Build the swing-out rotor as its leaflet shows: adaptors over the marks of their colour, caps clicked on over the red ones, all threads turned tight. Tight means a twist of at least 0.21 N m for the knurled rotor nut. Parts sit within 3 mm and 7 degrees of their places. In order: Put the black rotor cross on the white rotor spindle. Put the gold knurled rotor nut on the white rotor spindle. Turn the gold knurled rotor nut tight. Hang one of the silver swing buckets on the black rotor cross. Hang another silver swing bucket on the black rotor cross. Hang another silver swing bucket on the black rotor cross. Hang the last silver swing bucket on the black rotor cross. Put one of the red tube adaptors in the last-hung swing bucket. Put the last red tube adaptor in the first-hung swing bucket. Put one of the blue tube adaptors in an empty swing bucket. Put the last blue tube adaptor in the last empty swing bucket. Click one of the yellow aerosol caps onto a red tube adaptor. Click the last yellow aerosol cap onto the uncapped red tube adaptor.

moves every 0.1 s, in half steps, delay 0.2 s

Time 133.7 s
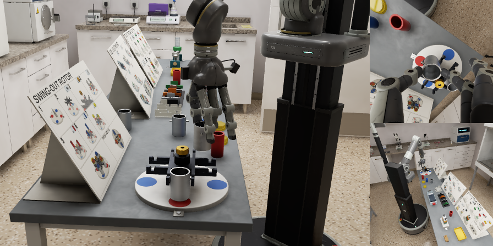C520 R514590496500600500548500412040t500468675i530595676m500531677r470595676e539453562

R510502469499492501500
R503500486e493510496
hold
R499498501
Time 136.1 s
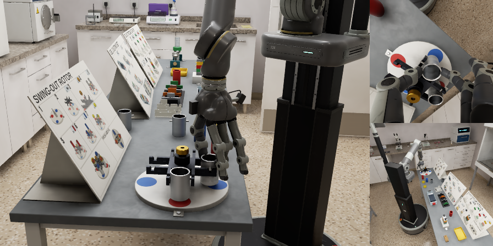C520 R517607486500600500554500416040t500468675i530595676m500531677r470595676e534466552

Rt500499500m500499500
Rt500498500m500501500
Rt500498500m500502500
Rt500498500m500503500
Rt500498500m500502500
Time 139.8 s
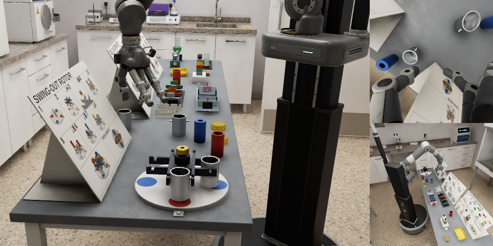C520 R454596582501600499571499430056t500459676i530624657m500539678r470625657e519462617

R476510536501498501500
R487510521
hold
hold
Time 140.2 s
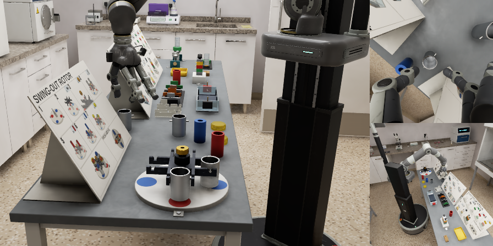C520 R448598591500600500572499431056t500459676i530624657m500539678r470625656e517466621

hold
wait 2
R499500499
hold
hold
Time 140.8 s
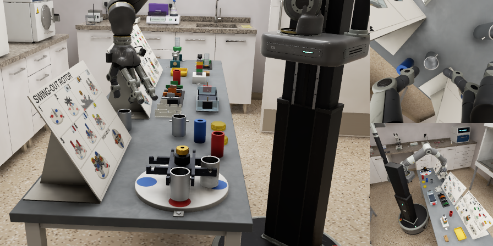C520 R448598592500600500572500431056t500459676i530624657m500539678r470625656e517466621

hold
R501504499
R501510499
R501518501
R501526501
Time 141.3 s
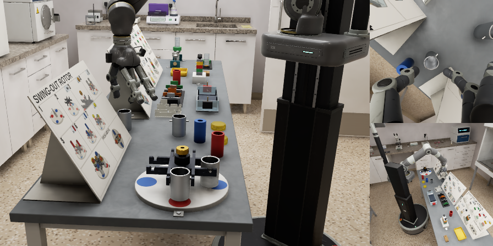C520 R448599591500600500572500431056t500459676i530624657m500539678r470625656e517466621

R501536501
R500540500
R500536500
R501530501t500504500m500496500
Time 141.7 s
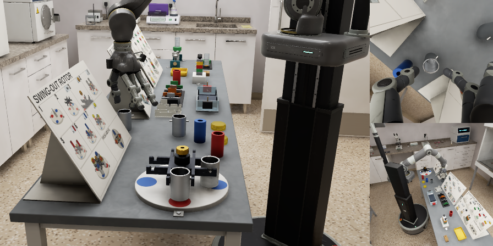C520 R448606592500600500572500431056t500459676i530624657m500539678r470625656e514471620

R501520501t500505500m500495500
R501512499m500495500
R501506499t500505500m500495500
Rt500505500m500495500
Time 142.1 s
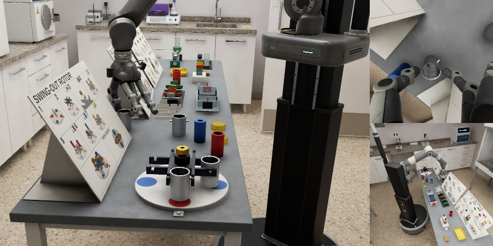C520 R448612592500600500572500431049t500462676i530624657m500535678r470625656e512474620

Rt500500501m500495500
Rt500506499m500490498r500498502
Rt500518494i500497503m500473490r500493506
Rt500530488i500493506m500458480r500493506
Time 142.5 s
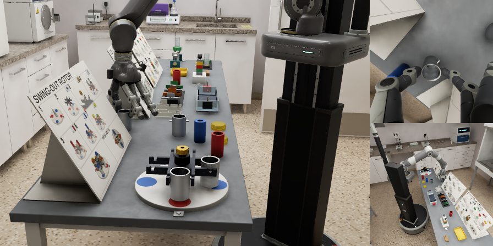C520 R448612592500600500572500431044t500464676i530624657m500532679r470625656e512474620

R500498500t500532487i500491508m500454477r500492506
R500490500t500533487i500492506m500453477r500492506
R499480499t500532488i500491506r500492506
R502462496500502500500i500494504r500492505
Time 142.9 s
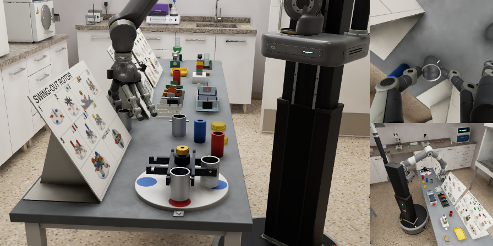C520 R448612592500600500572500431040t500467675i530617664m500530678r470617664e513473620

R505446487500506500500r500492505
R511432471500514500500i500502498r500492505
R516430450500524500500r500492505
R525442424499536499500r500492504e523460460
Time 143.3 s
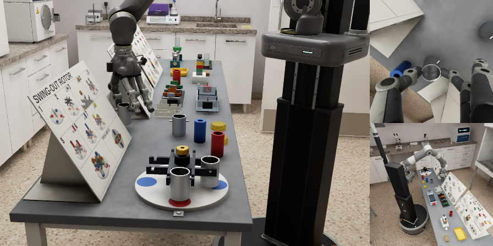C520 R448602590500600500570500428040t500467675i530604673m500530678r470607670e517466619

R532458405499546499500e517470448
R535476394501552499500e511480432
R537490387501554499500r500496501
R538498385500554500500
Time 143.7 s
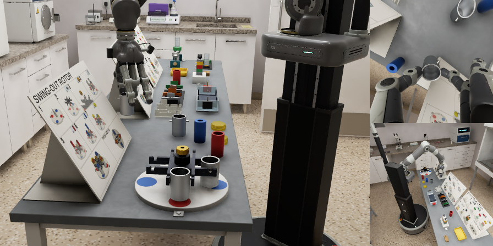C520 R455591569500600500540500409040t500467675i530602674m500530678r470597675e521458607

R538500388500554500500
R538500388499554499500
R537498387499554499500
R538498385500554500500
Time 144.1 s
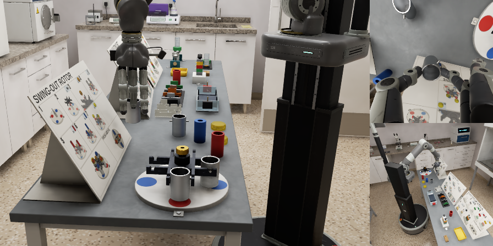C520 R462591547500600500505500400040t500467675i530602674m500530678r470594676e523457590

R539500387500556500500
R537500387500556500500
R537498387499554501500
R538498388499554501500
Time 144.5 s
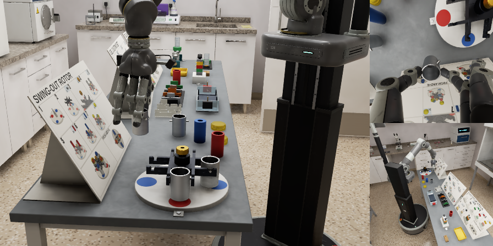C520 R471591521500600500463500407040t500467675i530602674m500530678r470594676e527460572

R538500394500552500500
R530500406500544500500
R524500426499536501500
R516498450499524501500
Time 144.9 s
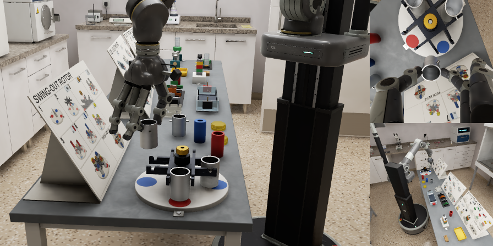C520 R479591497500600500429500430040t500467675i530602674m500530678r470594676e532465556

R509500472499514501500
R505500487
hold
R500498500
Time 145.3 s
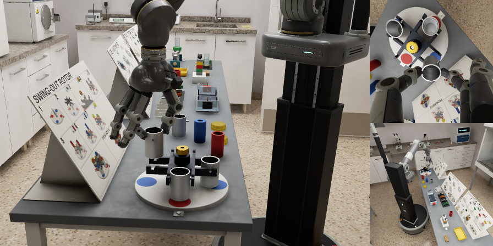C520 R482591487500600500418500443040t500467675i530602674m500530678r470594676e535467550

R500498500500500500500
hold
R500500500
R499502499500502500500
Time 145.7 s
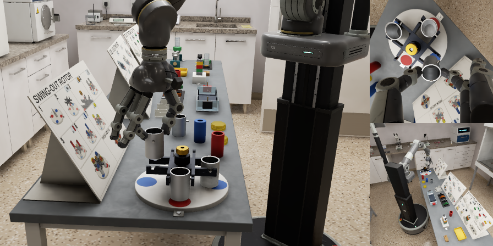C520 R482591487500600500418500443040t500467675i530602674m500530678r470594676e535467550

R499504499
R499510499
R499516499
R500518500
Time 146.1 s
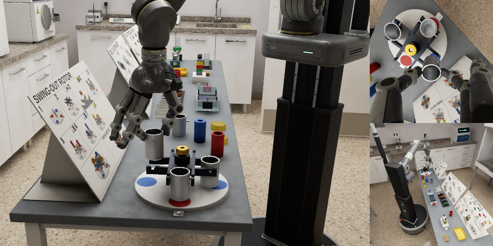C520 R482592487500600500418500443040t500467675i530602674m500530678r470594676e534468550

R500516500
R500516500
R500520500
R500528500
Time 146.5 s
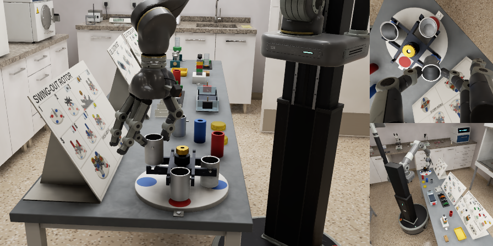C520 R481596487500600500418500443040t500467675i530602674m500530678r470594676e534470549

R500536500
R500536500
R501534501
R501528501
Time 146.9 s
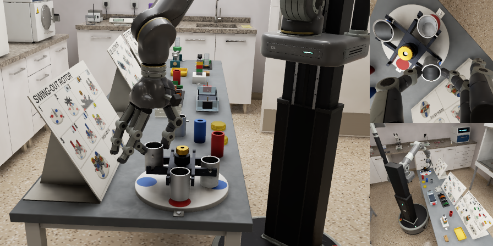C520 R481603487500600500418500443040t500467675i530602674m500530678r470594676e532475547

R501520501
R501510501
hold
hold
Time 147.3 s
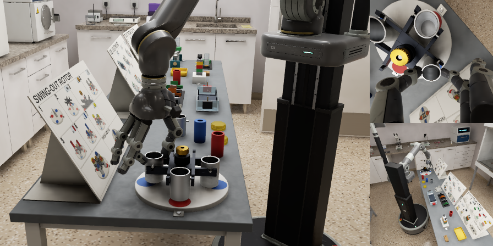C520 R481607487500600500418500443040t500467675i530602674m500530678r470594676e531477546

Rt500516495i500503498m500474491
Rt500501500i500501500m500499500
Rt500498500m500501500
Rt500497500i500501499m500501500
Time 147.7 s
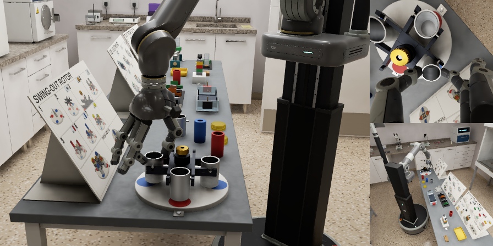C520 R481607487500600500418500443041t500467675i530601674m500531678r470594676e531477546

Rt500495500m500501499
R501506501m500502500r500502499
Rt500495501i500505497m500502499r500506498
Rt500494502m500501500
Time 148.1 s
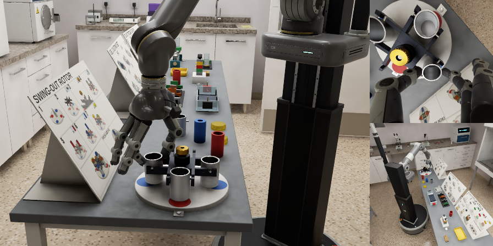C520 R481608487500600500418500443046t500466674i530602674m500535678r470594676e531477546

hold
Rt500493502
hold
Rt500493501
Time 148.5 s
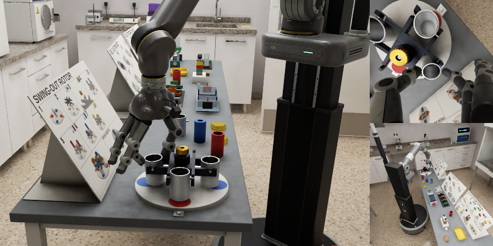C520 R481607487500600500418500443049t500464675i530606671m500536678r470600674e531477546

hold
R501502501
R501494501t500494501e497494508
R503478503500502500500t500492501i500509494m500503500r500512493
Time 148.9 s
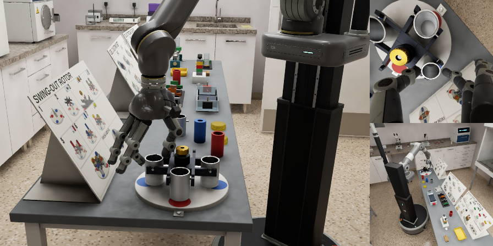C520 R481607487500600500418500443051t500462675i530606671m500536678r470600674e531477546

R503458506t500498501i500513490r500516490
R504452519500506500500t500501500i500514490r500516489
R506460536500514500500t500503500i500509492r500513490
R508476561500522500500i500508493r500509493
